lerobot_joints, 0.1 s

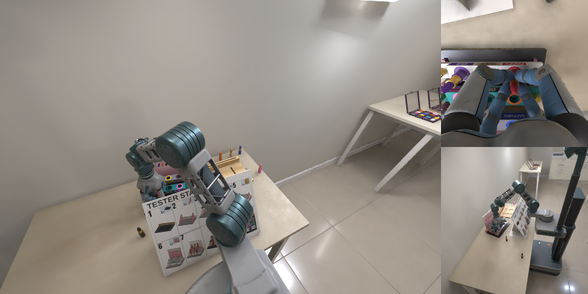R joints 2 -35 28 103 0 50 1, 558 209 84, 0 0 -100, 85 52 0, 10, tips 0 -14 157, 14 0 157, 0 15 157, -15 0 157. Torso joints 574. Base. Camera 17 126 758, 70 -33 -63, -43 -90 0
{"j1.pos": 1.9, "j2.pos": -34.7, "j3.pos": 27.5, "j4.pos": 102.5, "j5.pos": 0.1, "j6.pos": 50.0, "j7.pos": 1.3, "grip.pos": 6, "thumb_x.pos": 0.0, "thumb_y.pos": -14.1, "thumb_z.pos": 156.6, "index_x.pos": 14.3, "index_y.pos": 0.0, "index_z.pos": 156.6, "middle_x.pos": 0.0, "middle_y.pos": 15.2, "middle_z.pos": 156.8, "ring_x.pos": -15.0, "ring_y.pos": 0.0, "ring_z.pos": 156.8, "t1.pos": 574.3, "forward.pos": 0.0, "left.pos": 0.0, "turn_left.pos": 0.0}

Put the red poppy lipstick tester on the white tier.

{"j1.pos": 1.9, "j2.pos": -34.7, "j3.pos": 27.5, "j4.pos": 102.5, "j5.pos": 0.1, "j6.pos": 50.0, "j7.pos": 1.3, "grip.pos": 7, "thumb_x.pos": 0.0, "thumb_y.pos": -16.2, "thumb_z.pos": 156.7, "index_x.pos": 16.5, "index_y.pos": 0.0, "index_z.pos": 156.7, "middle_x.pos": 0.0, "middle_y.pos": 17.3, "middle_z.pos": 156.8, "ring_x.pos": -17.1, "ring_y.pos": 0.0, "ring_z.pos": 156.8, "t1.pos": 574.3, "forward.pos": 0.0, "left.pos": 0.0, "turn_left.pos": 0.0}
